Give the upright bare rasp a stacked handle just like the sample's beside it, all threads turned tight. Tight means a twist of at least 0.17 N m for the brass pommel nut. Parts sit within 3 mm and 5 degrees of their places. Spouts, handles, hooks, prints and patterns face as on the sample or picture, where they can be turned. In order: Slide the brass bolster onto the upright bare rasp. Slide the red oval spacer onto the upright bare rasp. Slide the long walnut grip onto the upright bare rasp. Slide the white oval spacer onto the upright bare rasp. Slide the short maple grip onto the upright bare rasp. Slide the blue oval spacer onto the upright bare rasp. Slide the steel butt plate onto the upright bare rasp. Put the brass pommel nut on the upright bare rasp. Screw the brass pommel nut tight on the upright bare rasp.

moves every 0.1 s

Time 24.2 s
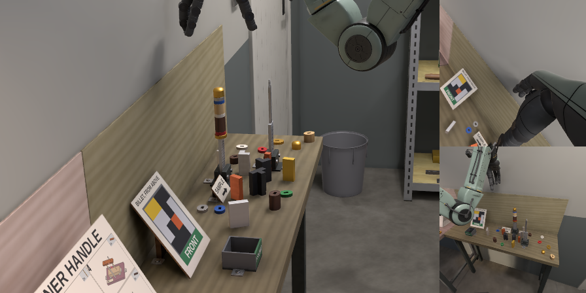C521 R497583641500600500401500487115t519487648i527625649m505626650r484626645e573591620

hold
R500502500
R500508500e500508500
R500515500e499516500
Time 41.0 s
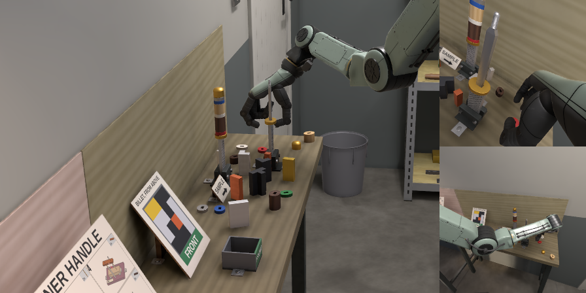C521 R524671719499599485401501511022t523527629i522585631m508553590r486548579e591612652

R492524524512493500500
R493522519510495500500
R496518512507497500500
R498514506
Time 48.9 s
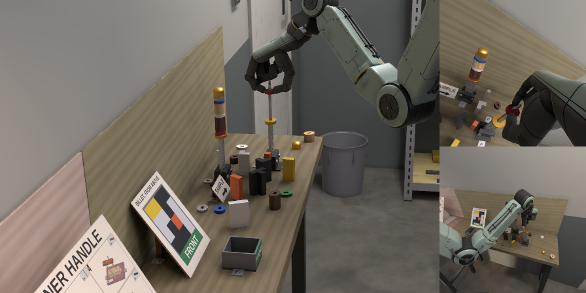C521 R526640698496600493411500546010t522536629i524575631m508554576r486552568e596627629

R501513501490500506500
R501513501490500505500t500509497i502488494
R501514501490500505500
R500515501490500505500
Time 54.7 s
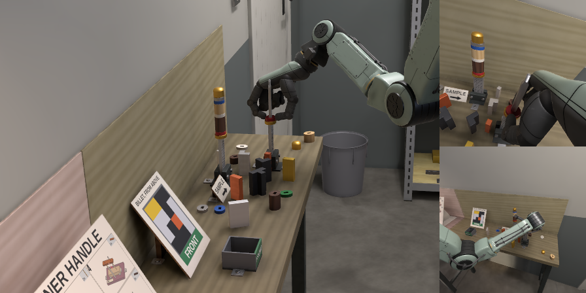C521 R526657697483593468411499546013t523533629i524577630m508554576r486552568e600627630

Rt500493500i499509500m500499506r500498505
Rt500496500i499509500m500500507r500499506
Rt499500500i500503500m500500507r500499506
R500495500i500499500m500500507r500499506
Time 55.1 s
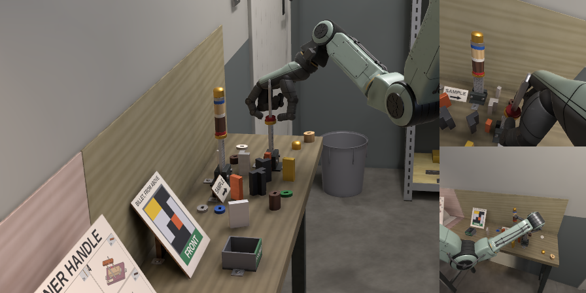C521 R526658697483593469411499546023t522527629i523586630m508553583r486551574e600627630

R500487501t500501500m500499506r500498505
R501476503r500498504
R501466504
R500459502
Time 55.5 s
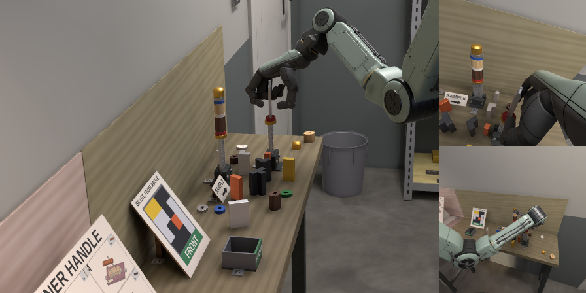C521 R526648698483593469411499546021t522528629i523584630m508552589r486548580e599626633

R500455498
R498458490501500500500
R494466481502500500500
R492478471502499500500
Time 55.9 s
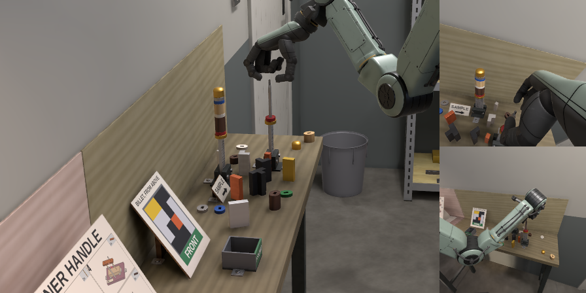C521 R525630694483594471412498547020t522528629i523584630m508552589r486548580e596624636

R491491463502499500500
R492506460502499500500
R494520461501500501500
R497531466
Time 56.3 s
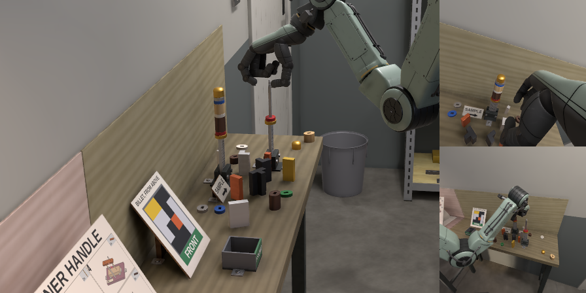C521 R521632678482595474411496546020t522528629i523584630m508552589r486548580e598629624

R500539474498501500500
R502543481497501500500
R503545486496501500500
R503543490496501500500
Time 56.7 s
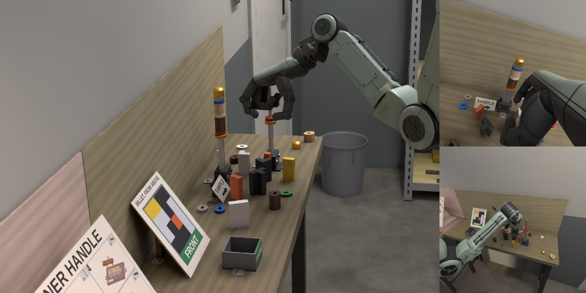C521 R522650668482594471412498547020t522528629i523584630m508552589r486548580e605634611

R502538493497501501500
R502530495498501501500
R502522497498500500500
R501514498
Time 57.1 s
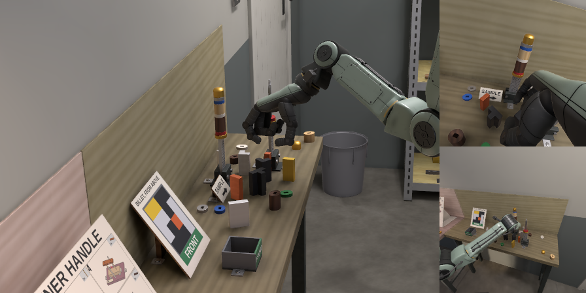C521 R522663665481592467412500548020t522528629i523584630m508552589r486548580e609635606

hold
R500501500
hold
hold
R500497500
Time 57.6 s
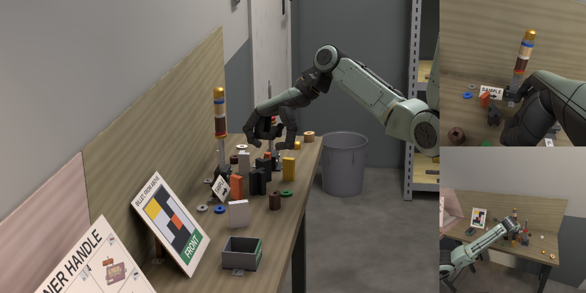C521 R522665665481592466412500548020t522528629i523584630m508552589r486548580e609635605

R500491500e500491500
R500483500e500482500
R500477500e500478500
R500475500e500479500
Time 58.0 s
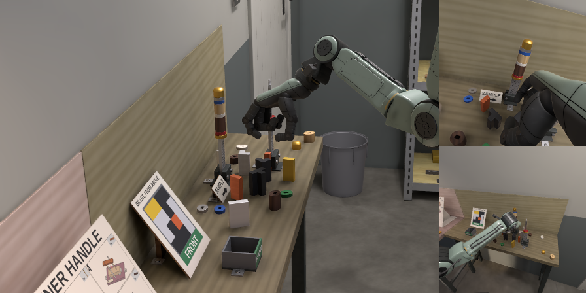C521 R522658665481592467412500548020t522528629i523584630m508552589r486548580e609629605

R500476500e500479500
R500482500e501479499
R500490500e501484499
hold
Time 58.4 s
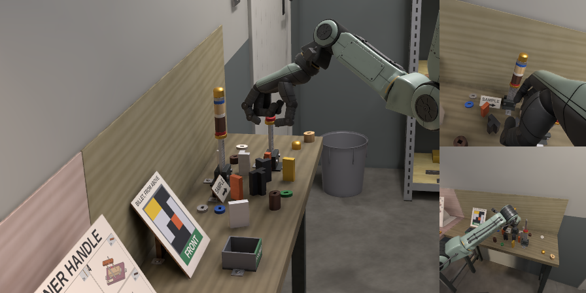C521 R522650665482592467412500548020t522528629i523584630m508552589r486548580e609620605

hold
hold
hold
hold
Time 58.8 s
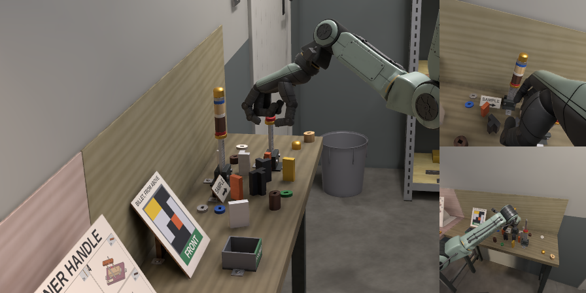C521 R522650665482592466412500548020t522528629i523584630m508552589r486548580e609620605

R501504492500501500500
R503510484
R504516476500501500500
R505519470499502500500
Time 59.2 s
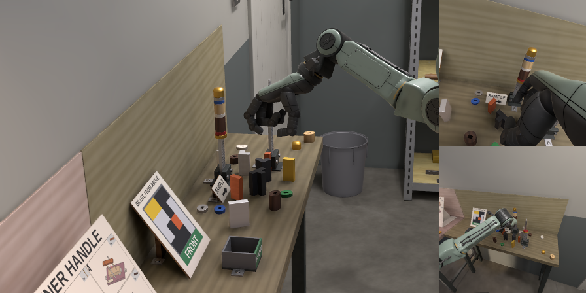C521 R523654659481592467413500549020t522528629i523584630m508552589r486548580e613621600

R505522465499502500500
R506524463500502500500
R506525463500502501500
R505524466500502501500
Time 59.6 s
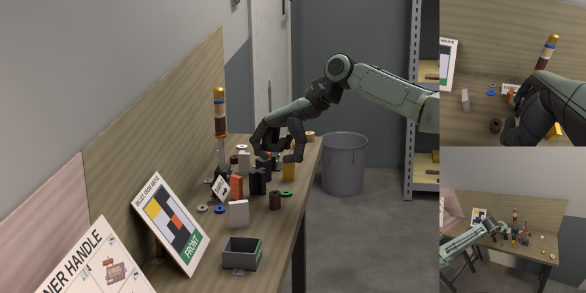C521 R526666641480592467415500552020t522528629i523584630m508552589r486548580e623621587

R504522472500502500500
R503520478
R502517487499501500500
R502514494
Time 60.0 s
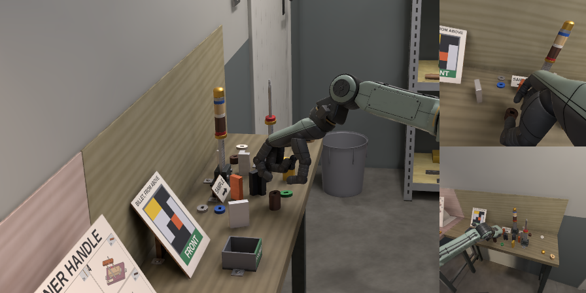C521 R527675633479592467416501554020t522528629i523584630m508552589r486548580e629620581

R500507498
hold
R500500500
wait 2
R496501503
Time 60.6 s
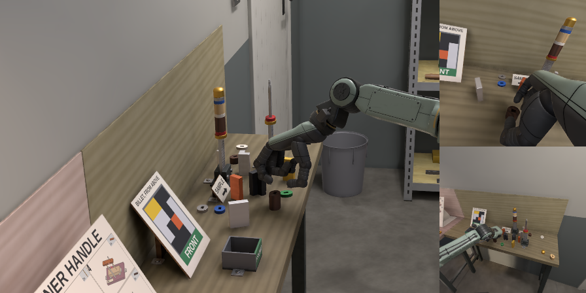C521 R527676633479592467416501554020t522528629i523584630m508552589r486548580e630620581

R491503505
R491505505
R494507504
R498512502
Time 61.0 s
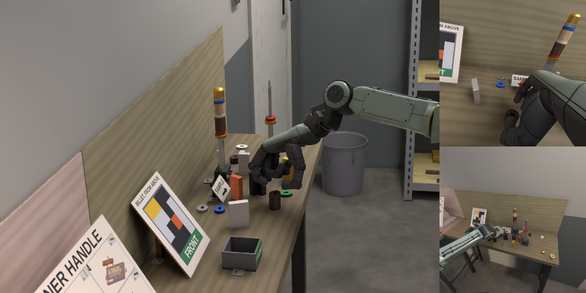C521 R523678635480592466416501554020t522528629i523584630m508552589r486548580e627621584

R499515500501500501500
R500512500
R500507500
R500503500
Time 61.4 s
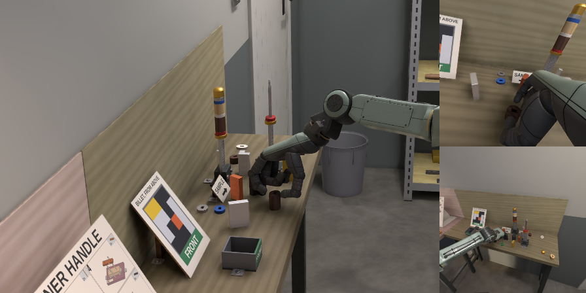C521 R523683635479592467416500554020t522528629i523584630m508552589r486548580e626621584

hold
hold
hold
Rt500503500i500497500
Rt500504500i501495500
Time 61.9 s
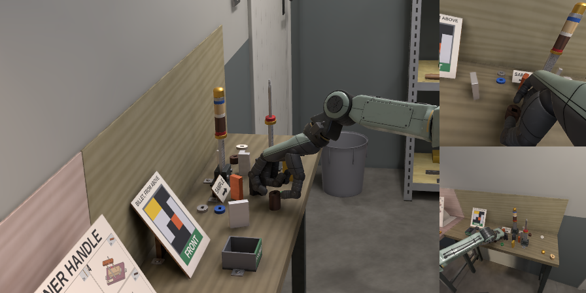C521 R523683635479592467416500554018t522530629i523582630m508552589r486548580e627621584

Rt500504500i501495500
Rt500503500i501495500
Ri500495500
Rt500502500i500495500
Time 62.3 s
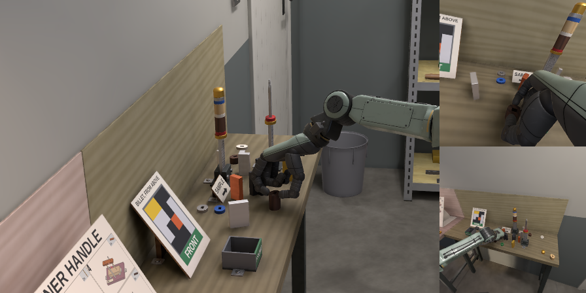C521 R523683635479592467416500554011t523533629i524576631m508552589r486548580e627621584

Rt500499500i499500500
Rt500502499i500498499m500500499r500500499
Rt500505497i501495497m500500496r500500496
Rt501508497i502492496
Ri501493497m500500496r500500496
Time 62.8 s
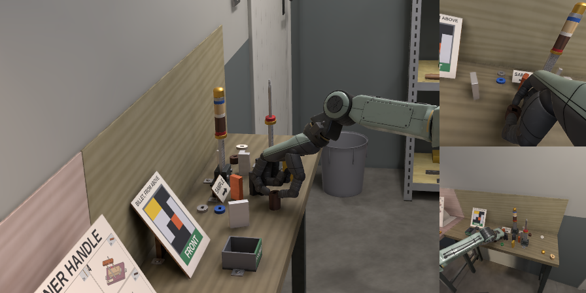C521 R523683635479592467416500554009t523535628i524575630m508552585r486548576e627621584

Rt500508498i501491497m500500496r500500497
Rm500500496r500500497
Rm500500496r500501497
Ri502491496m500500496r500501497
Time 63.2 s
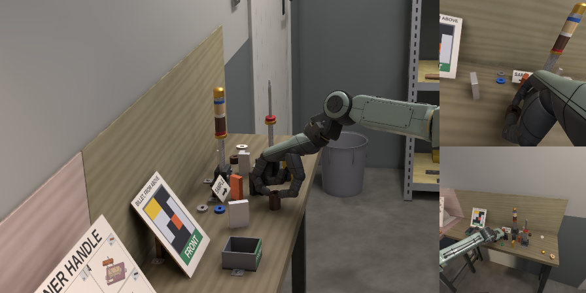C521 R523683635479592467416500554009t522535629i524575631m508553581r486549572e627621584

R500497501
R500490502m500501497r500501497
R500480507500499500500
R500470514500498500500
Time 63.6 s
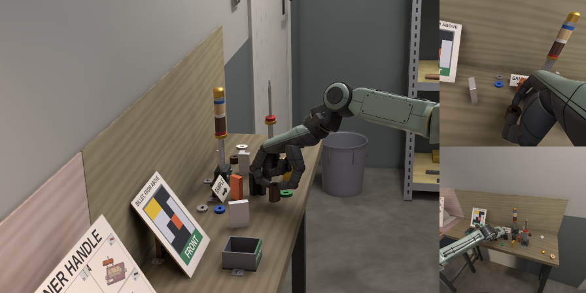C521 R523679636479592467416500554010t522535629i524575631m508553577r486550569e626621584

R500462521500497500500t501508497m500501499r500502499
R500459528500495500500
R499458533500495500500
R499458534499495500500
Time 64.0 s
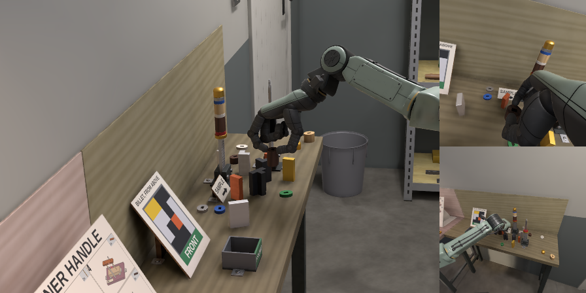C521 R524661648480592466413499549010t523535629i524575631m508554576r486552568e619621591

R500459534499495500500
R500459535500495500500
R499459535500495500500
R500460536500495500500
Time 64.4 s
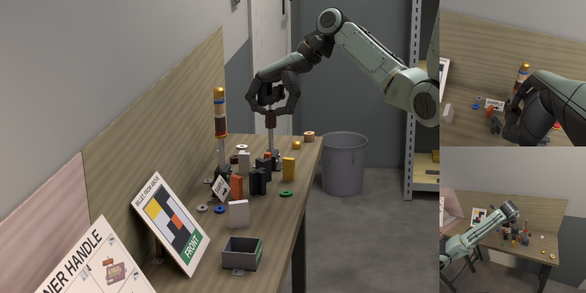C521 R524641665482592464409498541010t523535629i524575631m508554576r486552568e608620607

R500461537500495500500
R500462538500495500500
R501465539500495499500
R502470540500496499500
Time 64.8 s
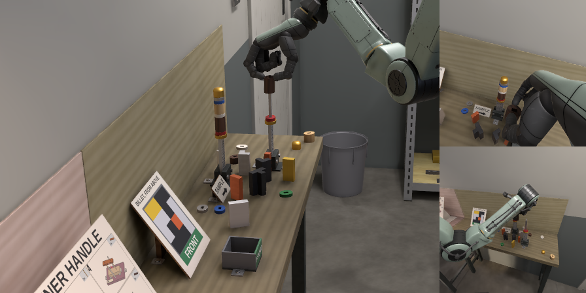C521 R525625682486592463406499534010t523535629i524575631m508554576r486552568e600613627

R502476538500496499500
R502484533500497500500
R501494525501498500500
R501504514
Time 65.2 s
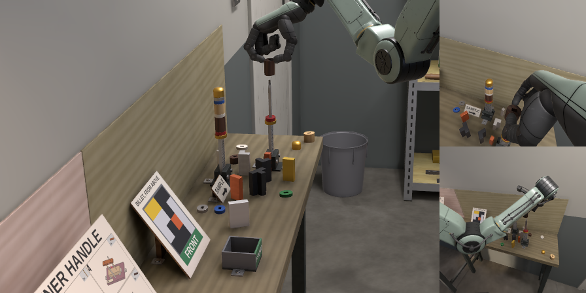C521 R526619695488592463405499530010t523535629i524575631m508554576r486552568e596606641

R500506506
R500504502
hold
hold
hold
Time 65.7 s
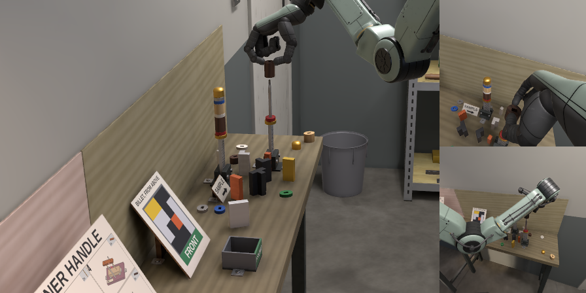C521 R526621696488592463405499530010t523535629i524575631m508554576r486552568e596605642

R500501499
R500502499501501499500
R499503500
R499504500
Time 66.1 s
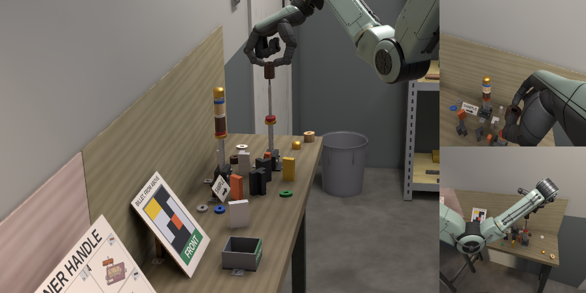C521 R526622696488593464405500531010t523535629i524575631m508554576r486552568e596606641

R500505500
R500506499
R500507499
R500508500
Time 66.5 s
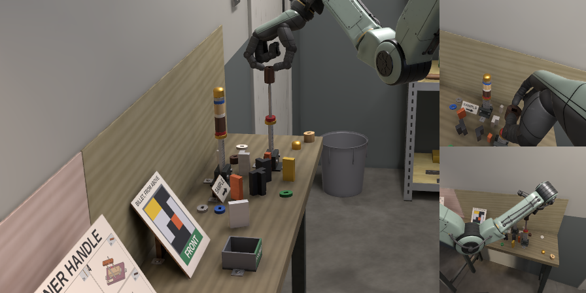C521 R526625696488592464405500531010t523535629i524575631m508554576r486552568e596606640

R500508500
R500509500
R500511500
R501514500
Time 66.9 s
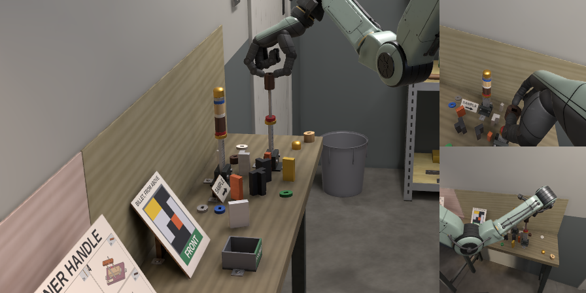C521 R526630696488592464405500531010t523535629i524575631m508554576r486552568e597607639

R500519500
R500523499
R500525499
R500525500
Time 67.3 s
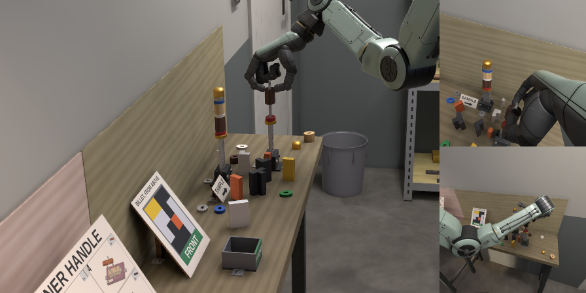C521 R526640696488592464405500531010t523535629i524575631m508554576r486552568e598608637

R500523500
R500519500
R501514500
R500509500
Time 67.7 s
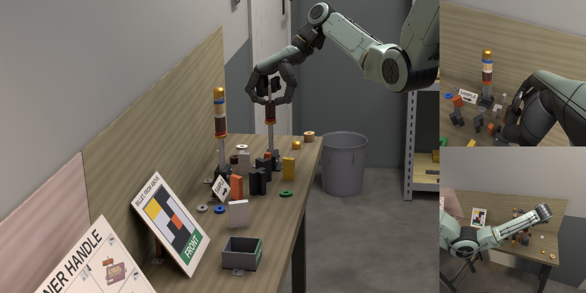C521 R526648696488592464405500531010t523535629i524575631m508554576r486552568e598609635

R500504500
hold
hold
Rt501506498i501493497
Rt500502499i500497499
